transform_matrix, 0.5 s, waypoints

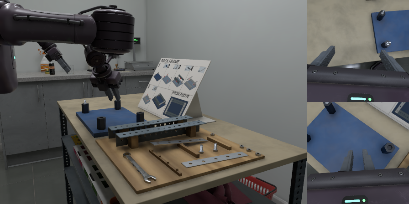R 473 50 124, 43 40 -81, 68 -74 0, 22. L 358 433 216, 56 -11 -82, -20 -98 0, 110. Base. Camera 162 -903 309, 45 87 -20, 89 -46 -1
right matrix: 0.597 0.678 0.429 0.473 0.550 -0.735 0.396 0.050 0.584 0.000 -0.812 0.124; gripper: 0.022
left matrix: 0.804 -0.196 0.561 0.358 -0.160 -0.981 -0.113 0.433 0.573 0.001 -0.820 0.216; gripper: 0.110
base: 0.000 0.000 0.000

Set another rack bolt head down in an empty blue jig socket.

right matrix: 0.749 0.377 0.544 0.530 0.306 -0.926 0.221 -0.126 0.587 0.001 -0.809 0.124
left matrix: 0.804 -0.195 0.561 0.358 -0.160 -0.981 -0.112 0.432 0.572 0.000 -0.820 0.217
